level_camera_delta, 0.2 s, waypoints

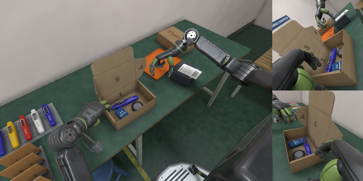R 106 552 562, -17 83 -53, -98 -10 15, 60, tips 15 9 124, 24 84 125, 6 84 125, -10 40 66, -21 39 60. L -155 574 342, 8 91 40, -44 40 -81, 44, tips 15 -17 124, 24 -76 125, 6 -76 125, -10 -41 66, -21 -39 60. Base. Camera 1445, -2 77 64, 100 3 0

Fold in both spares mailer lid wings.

R493499519483521506499t500500500i500500500m500500500r500500500l500500500 L505513510494520524500t500500500i500500500m500500499r500500500l500500500 B500500500
